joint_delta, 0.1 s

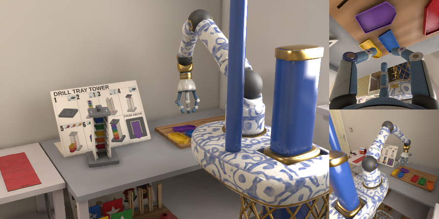R joints -5 47 -20 87 18 63 130, 525 -62 139, -23 6 -97, -86 -48 17, 40, tips 0 -28 147, 24 14 146, -24 14 146. Torso joints 584. Base. Camera -951 909 688, 83 -47 -29, -50 -87 -2

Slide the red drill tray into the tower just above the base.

R537552471454515509544500t500500500i500501500m500499500 B500500500
